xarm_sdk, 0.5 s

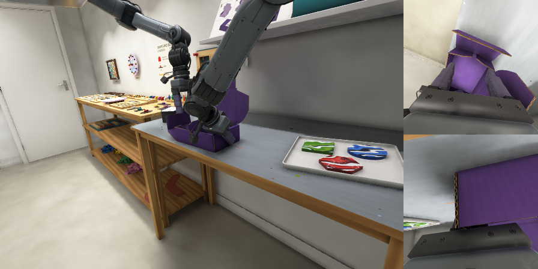R 410 -123 822, 64 3 -77, -4 100 0, 14. L 388 90 920, -7 -12 -99, 97 23 -9, 72. Base. Camera -108 -613 1083, 60 74 -31, 76 -65 -9
right.set_servo_cartesian([410.1, -122.7, 821.8, 180.0, 39.6, -177.6])
right.set_gripper_position(126)
left.set_servo_cartesian([388.0, 89.6, 919.6, -174.6, 5.5, 104.0])
left.set_gripper_position(652)
base.move(0.0, 0.0, 0.0)

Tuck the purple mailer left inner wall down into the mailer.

right.set_servo_cartesian([411.2, -123.4, 816.6, 180.3, 41.0, -177.2])
right.set_gripper_position(99)
left.set_servo_cartesian([384.6, 142.6, 937.2, -154.6, 15.0, 145.0])
left.set_gripper_position(570)
base.move(-0.1, -0.1, 0.0)
